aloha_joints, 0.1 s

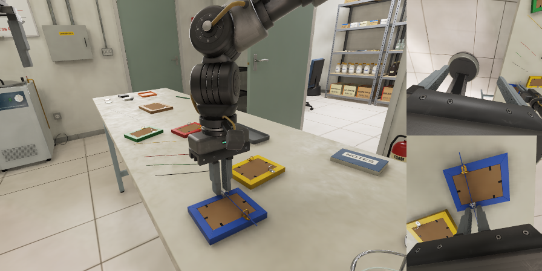R joints 91 78 -123 128 -66 -17 131, 290 -457 29, -4 0 -100, -10 99 0, 13. L joints 136 -17 -124 91 -39 42 -156, 448 -90 295, 0 0 -100, 0 -100 0, 110. Torso joints 795. Camera -53 -299 293, 87 -32 -37, -36 -93 -6
[2.369, -0.295, -2.157, 1.589, -0.683, 0.742, -2.714, 1.00, 1.591, 1.361, -2.140, 2.242, -1.153, -0.299, 2.284, 0.12, 0.795]

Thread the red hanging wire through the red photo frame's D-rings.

[2.369, -0.294, -2.157, 1.590, -0.683, 0.741, -2.714, 1.00, 1.620, 1.360, -2.123, 2.256, -1.191, -0.274, 2.307, 0.12, 0.795]
